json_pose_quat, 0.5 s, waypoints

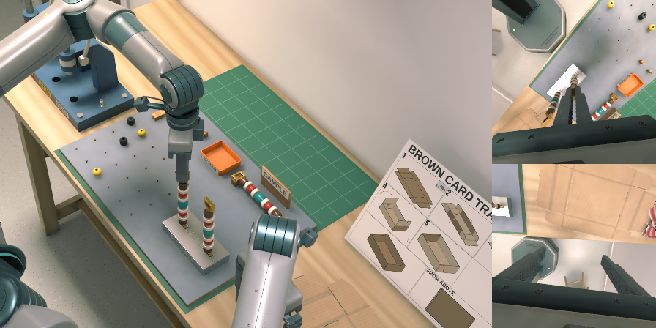R 463 -440 272, 0 0 -100, 0 -100 0, 128. L 542 -10 221, 0 0 -100, 57 82 0, 7. Base. Camera -8 -986 1480, 40 54 -74, 84 -54 5
{"right": {"position": [0.463, -0.440, 0.272], "rotation": [0.000, -1.000, 0.000, 0.001], "gripper": 0.128}, "left": {"position": [0.542, -0.010, 0.221], "rotation": [0.001, 0.297, 0.955, 0.001], "gripper": 0.007}, "base": [0.000, 0.000, 0.000]}

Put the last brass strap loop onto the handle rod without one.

{"left": {"position": [0.542, -0.009, 0.220], "rotation": [0.000, 0.302, 0.953, 0.002], "gripper": 0.040}}
